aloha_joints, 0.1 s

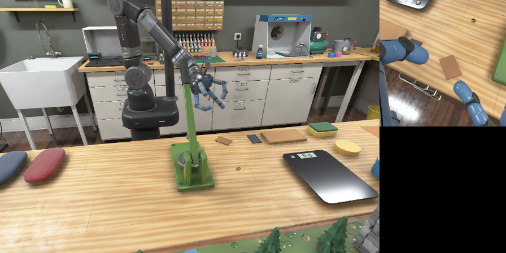R joints -77 -10 -29 140 63 -21 85, 407 307 137, 75 41 -52, -5 -75 -66, 47, tips 0 -32 134, 114 0 130, 0 31 132, -115 0 129. Camera 1131 76 456, -86 15 -49, 17 99 0
[-1.336, -0.178, -0.513, 2.445, 1.106, -0.362, 1.477, 0.31, 0.000, -0.032, 0.134, 0.114, 0.000, 0.130, 0.000, 0.031, 0.132, -0.115, 0.000, 0.129]

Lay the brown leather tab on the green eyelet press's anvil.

[-1.336, -0.120, -0.541, 2.432, 0.730, -0.335, 1.383, 0.33, 0.000, -0.033, 0.133, 0.115, 0.000, 0.129, 0.000, 0.032, 0.134, -0.114, 0.000, 0.129]
